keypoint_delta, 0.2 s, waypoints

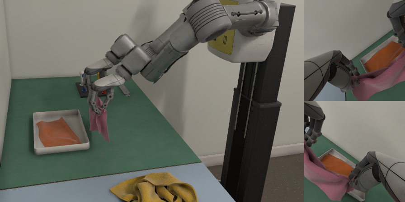R -215 507 1326, -12 99 -4, -94 -13 -31, 0, tips 17 41 134, 25 56 136, 6 54 135, -11 52 132. L -164 506 1157, -12 99 -6, 94 13 32, 1, tips 17 -43 133, 25 -59 135, 6 -60 135, -11 -56 132. Base. Camera 1477, 2 37 93, 100 -5 0

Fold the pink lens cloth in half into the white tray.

R451504506486499496486497497t500506498i499496499m500499500 L452504504483499496491498500t500497499i500502499m500501499r500500500 B500500500
